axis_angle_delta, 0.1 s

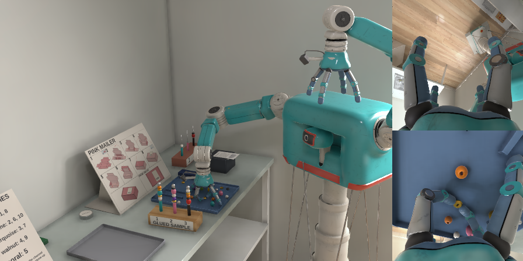R 432 -345 822, -1 0 -100, -98 -19 1, 14, tips 0 -14 110, 94 0 110, 0 13 110, -93 0 111. L 401 290 1399, 1 0 -100, 25 -97 1, 126, tips 0 73 123, 73 0 123, 0 -73 123, -73 0 123. Base. Camera 1399 1105 1713, -52 -80 -31, -83 55 -4

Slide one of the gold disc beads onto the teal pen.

right position: -0.1 -0.1 0.3; rotation: 0.52 0.85 0.05 0.1; gripper: 1.9; thumb: 0.0 -0.3 0.0; index: -0.1 0.0 0.1; middle: 0.0 0.3 0.0; ring: 0.0 0.0 0.0
left position: 0.0 0.0 0.0
base: 0.0 0.0 0.0
